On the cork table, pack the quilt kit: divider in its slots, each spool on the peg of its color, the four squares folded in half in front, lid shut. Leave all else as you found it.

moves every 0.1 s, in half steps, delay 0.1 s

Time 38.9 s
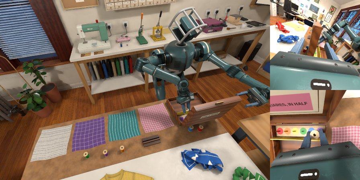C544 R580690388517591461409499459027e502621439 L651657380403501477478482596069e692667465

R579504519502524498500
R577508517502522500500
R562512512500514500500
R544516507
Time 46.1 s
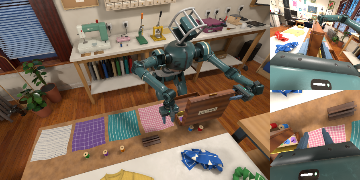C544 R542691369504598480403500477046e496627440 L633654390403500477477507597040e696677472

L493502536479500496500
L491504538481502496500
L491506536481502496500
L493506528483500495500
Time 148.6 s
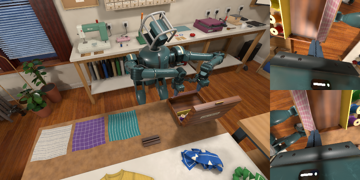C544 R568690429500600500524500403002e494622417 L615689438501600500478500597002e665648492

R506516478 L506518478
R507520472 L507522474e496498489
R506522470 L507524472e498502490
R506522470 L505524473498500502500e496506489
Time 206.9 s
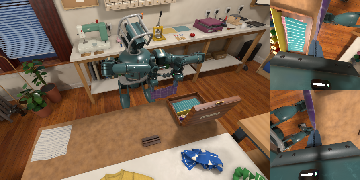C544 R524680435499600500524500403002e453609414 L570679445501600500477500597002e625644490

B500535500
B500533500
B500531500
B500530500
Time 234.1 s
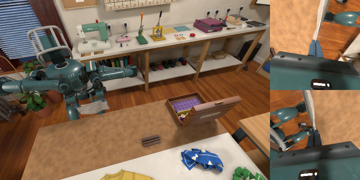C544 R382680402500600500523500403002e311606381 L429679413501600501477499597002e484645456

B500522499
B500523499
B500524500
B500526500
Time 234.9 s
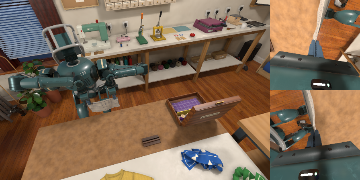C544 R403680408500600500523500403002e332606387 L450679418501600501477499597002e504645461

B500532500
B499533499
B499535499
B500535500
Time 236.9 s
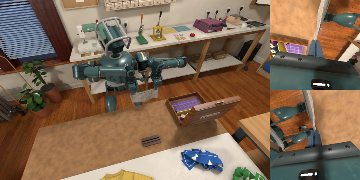C544 R484680427500600500522500402002e412606407 L530679437501600501477499597002e584645480

B499539499
B500539499
B500538500
B500538500
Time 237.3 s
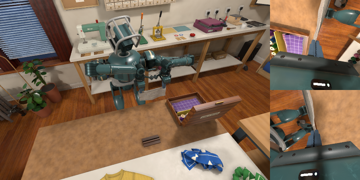C544 R500680432500600500522500402002e428606411 L547679441501600501477499597002e601645484

B499536500
B499536500
B499536500
B500534499
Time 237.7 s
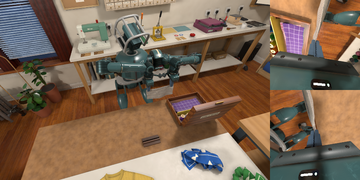C544 R516680436500600500522500402002e444606415 L563679446501600501477499597002e617645488

B500533499
B500531500
B500530500
B499530500
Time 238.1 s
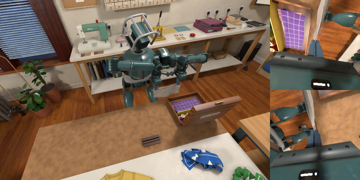C544 R530680439500600500522500402002e458606418 L577679449501600501478499597002e631645491

B499528500
B500527500
B500526499
B500525499
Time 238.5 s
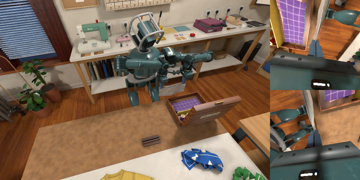C544 R542680442500600500522500402002e470606421 L589679452501600501478499597002e644645494

B500523500
B500521500
B499519500
B499518500
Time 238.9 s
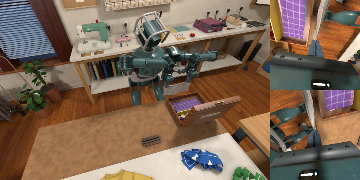C544 R552680444500600500522500402002e480606424 L598679454501600501478499597002e654645496

B500516500
B500515500
B500513500
B500512500
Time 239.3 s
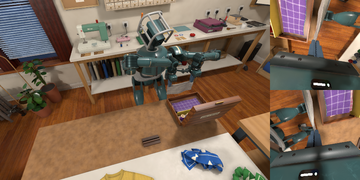C544 R558680446500600500522500402002e487606426 L605679455501600501478499597002e661645498

B500510500
B500507500
B500505500
B500504500
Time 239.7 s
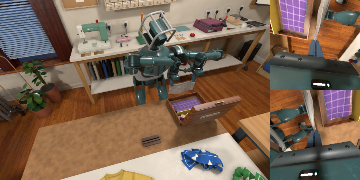C544 R562680447500600500522500402002e492606427 L609679456501600501478499597002e665645499

hold
hold
hold
R500506498 L500506498
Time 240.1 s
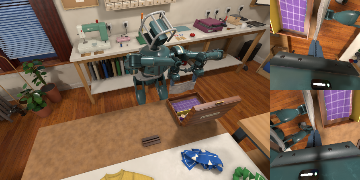C544 R563680447500600500522500402002e493606427 L609679457501600501478499597002e666645499

R501512494500498500500 L501514496
R502520489 L503524493500498500500
R504524487500498500500 L503528493
R505524483500496500500 L504528489498498500500
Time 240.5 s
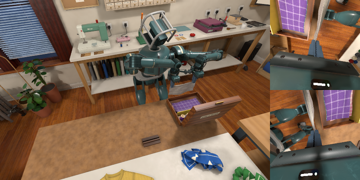C544 R563683445500600500523500403002e493608426 L610683456501600501477499597002e666646500

R504522479 L505526483498498500500
R507518472 L505520475
R507514466 L508514468
R509512464 L509512464
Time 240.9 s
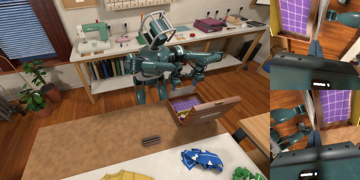C544 R564688440500600500524500403002e494611424 L611688451501600500476500597002e666649499

R509512462 L509512462
R509514464 L509514464
R507516466 L507516466
R508522468 L508522468
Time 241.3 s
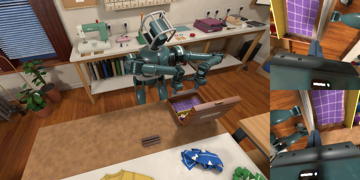C544 R566691432500600500524500403002e495615422 L613691443501600500476500597002e665650495

R508526470 L506526470
R507528472 L507528472
R507526472 L507528474
R507528472 L507528474
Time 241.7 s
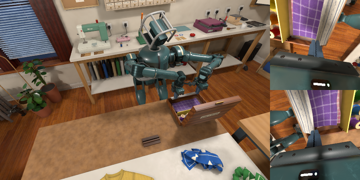C544 R568696425500600500524501403002e496619420 L615696437501600500476500597002e664652491

R505530475 L507530474
R506530478 L506530476
R506528478 L504528479
R504528479 L506528480e496500491
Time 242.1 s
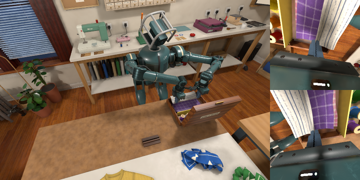C544 R569703420500600500524500403002e498624419 L616703431501600500476500597002e663655488

R504528479 L506528480e496502491
R506524478 L506522478
R506520476e512510500 L506520478
R504514479 L506514476
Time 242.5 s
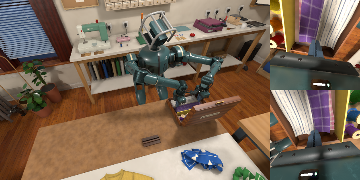C544 R571708415500600500524500403002e499628418 L617708427501600500476500597002e662656486

R506508478 L506508476
R506506476 L504506479
R506506476 L506506476
R506506476 L506504476
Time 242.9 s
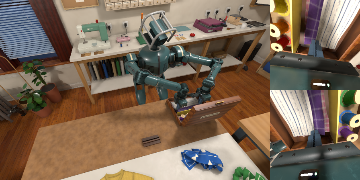C544 R572710410500600500524500403002e501630418 L619710421501600500476500597002e661657483

R504504477 L504504479
R504502481 L505504483
R504502487 L504504487500498500500
hold
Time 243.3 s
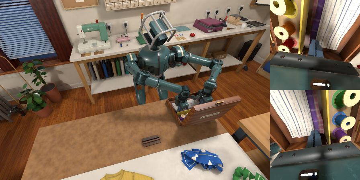C544 R573711406500600500524500403002e502633417 L620711417501600500476500597002e659657480

L500500498
hold
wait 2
R500500500500500500522 L500500500500500500522
hold
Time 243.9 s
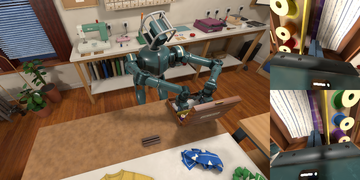C544 R573711405500600500524500403002e503633417 L620712416501600500476500597002e659657480

hold
hold
hold
hold
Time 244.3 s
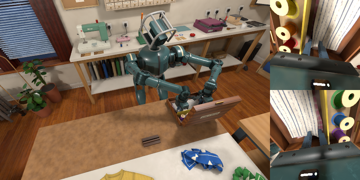C544 R573711405500600500524500403024e503633417 L620712416501600500476500597024e659657480

R500494500 L500494500
R500488500 L500488500
R500482500 L500480500
R500476500 L500476500
R500472500 L500472500
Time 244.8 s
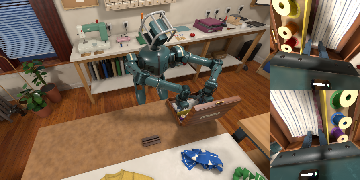C544 R573709405500600500524500403024e502632418 L620709416501600500476500597024e659657479

R500472502500500500504 L500472500500500500504
R501470504 L499470504
R499464504500500500509 L499464504500500500509
R497458507 L499456506
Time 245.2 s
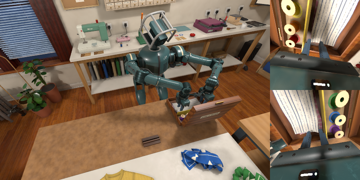C544 R573703406500600500524500403028e501629418 L620703417501600500476500597028e659655479

R498454511500500500504 L496454511500500500504
R498460509 L498460511
R499472506 L499472506
R498486502 L498486502
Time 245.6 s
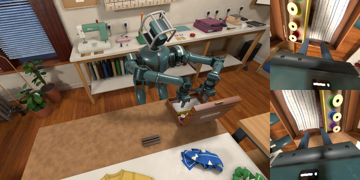C544 R573694407500600500524500403040e500624419 L619693419501600500475501597040e659651480

hold
hold
hold
hold
R495492497503500493500 L507496505
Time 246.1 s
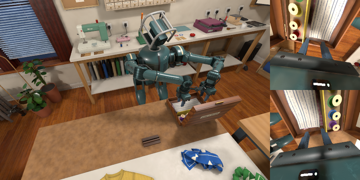C544 R572692408500600500524500403040e499623420 L619692419501600500475500597040e659651480

R488482490505500485504 L516492511
R478472484507502476500 L524486516
R474464483511502471503 L531482520
R471460479512502469500 L533480522
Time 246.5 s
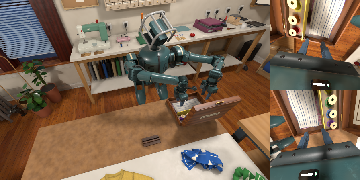C544 R569687405513599504524501403047e491623418 L623689422501600500475500597040e661650483

R473460477514504467503 L535482524e513488534
R477460476514504467500 L534484526
R478460474512502467500 L534484526
R482462471512502469500 L531486524
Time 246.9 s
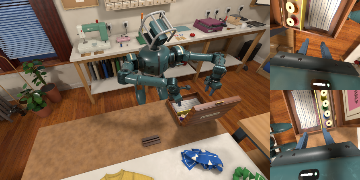C544 R564678400538592514522505403050e473627415 L630686427501600500475500597040e664648490

R487464466512504469505e453526501 L529490525
R491464463512504467500e462526502 L529492525
R492464461512502467500 L529492525
R492464461512502469500 L527494525
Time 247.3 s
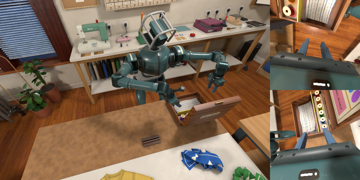C544 R561670393559578520522509403055e462633415 L637683433501600500475501597040e666648497

R494466460512504469505 L527496525
R495466456512504467500 L527496525
R497466456512502467500 L525496524
R499468455512502467500 L523496524
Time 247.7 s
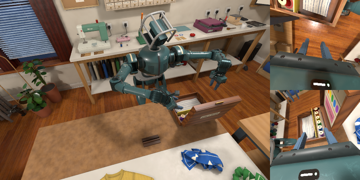C544 R560662383577559525522513403060e459640415 L643682438501600500475501597040e667648505

R505470452510504469500 L521498524
R509472445511504471500 L521498524
R515472440509502474503 L521498524
R518474439509502476500 L517498523
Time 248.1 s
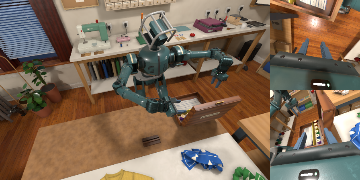C544 R561655372588538528523516404060e463647413 L648681444501600500475501597040e668649511

R519478441508502478500 L512500520
R517484454507502482500 L509500515
R512488467505502487500 L508500509
R506494480503502493500 L503500505
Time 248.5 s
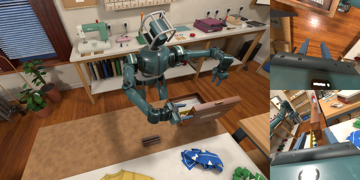C544 R565651361593523529525518405063e479649411 L650681447501600500475501597040e668649516

hold
hold
hold
R506500501500502500494
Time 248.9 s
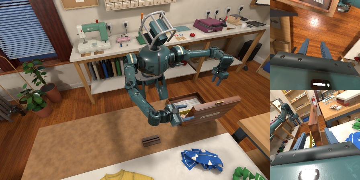C544 R566650359594521528525518405063e484648412 L650681448501600500475500597040e668649517

R515502501500502500487
R525504501
R531506504500500500491
R532506506
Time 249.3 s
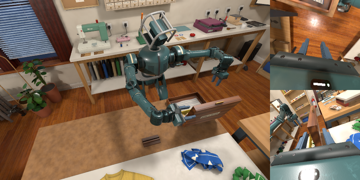C544 R570651360594521528524518405046e486649412 L650681448501600500475500597040e668649517

R530506506
R531508510
R531510512
R522508508
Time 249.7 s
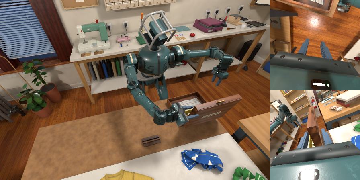C544 R574651361594520528524518405043e489649412 L650681448501600500475500597040e668649517

R513506504498500502497 L502500500
R506502501
hold
hold
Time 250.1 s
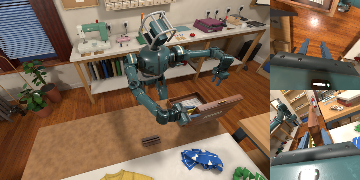C544 R577652361594521528524518405041e490649412 L651681448501600500475500597040e668649517

hold
hold
R498500500500500500515
hold
hold
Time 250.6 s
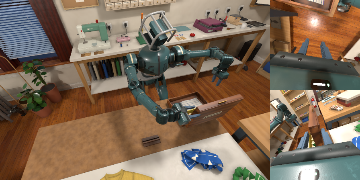C544 R576652361594521527524518405047e490649412 L651681448501600500475500597040e668649517

hold
R502502498
R503502493
R507500495500498500500
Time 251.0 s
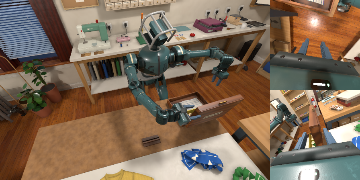C544 R576653361594521528524518405055e491649412 L651681448501600500475500597040e668649517

R515500501500496500500
R516502507500496498500e556486515
Re530492508
R500500502
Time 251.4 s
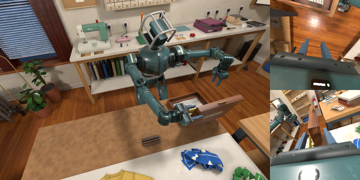C544 R579653361593520530527517405055e501646415 L651681448501600500475500597040e668649517

R498500500500500500500e502498502
hold
hold
hold
